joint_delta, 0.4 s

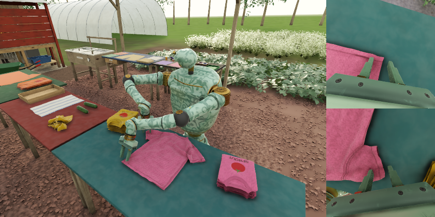R joints 106 36 -116 121 105 -80 60, 403 -140 33, 0 0 -100, 75 -66 0, 41. L joints 91 -5 -99 50 85 -80 99, 666 -14 34, 44 8 -89, 20 -98 2, 40. Torso joints 261. Base. Camera 994 726 786, -58 -66 -48, -74 67 -2

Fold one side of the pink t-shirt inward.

R486495496495480505505500 L490496498489490512494500 B500500500
